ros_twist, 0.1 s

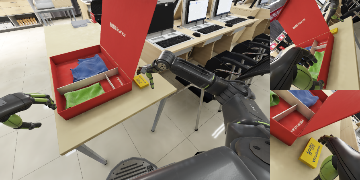R 534 -212 71, -1 1 -100, 96 29 -1, 96, tips 15 -27 114, 21 121 114, 4 123 114, -12 123 111, -29 119 90. L 341 225 203, 20 -16 -97, -73 63 -26, 50, tips 15 -14 124, 21 -79 126, 4 -79 125, -13 -80 122, -27 -82 109. Base. Head -16 49. Camera 96 -21 521, 63 -18 -75, -28 -96 0

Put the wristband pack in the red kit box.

right_twist: {linear: {x: 0.083, y: 0.028, z: -0.016}, angular: {x: -0.02, y: -0.02, z: -0.04}}
right_gripper: {position: 0.096}
right_thumb: {thumb_x: 0.000, thumb_y: 0.000, thumb_z: 0.000}
right_index: {index_x: 0.000, index_y: 0.000, index_z: 0.000}
right_middle: {middle_x: 0.000, middle_y: -0.015, middle_z: 0.015}
right_ring: {ring_x: 0.000, ring_y: 0.000, ring_z: 0.000}
right_little: {little_x: 0.000, little_y: 0.000, little_z: 0.000}
left_twist: {linear: {x: 0.000, y: 0.000, z: 0.000}, angular: {x: 0.00, y: 0.00, z: 0.00}}
left_gripper: {position: 0.050}
left_thumb: {thumb_x: 0.000, thumb_y: 0.000, thumb_z: 0.000}
left_index: {index_x: 0.000, index_y: 0.000, index_z: 0.000}
left_middle: {middle_x: 0.000, middle_y: 0.000, middle_z: 0.000}
left_ring: {ring_x: 0.000, ring_y: 0.000, ring_z: 0.000}
left_little: {little_x: 0.000, little_y: 0.000, little_z: 0.000}
cmd_vel: {linear: {x: 0.000, y: 0.000}, angular: {z: 0.00}}
head: {pan: 0.00, tilt: 0.00}
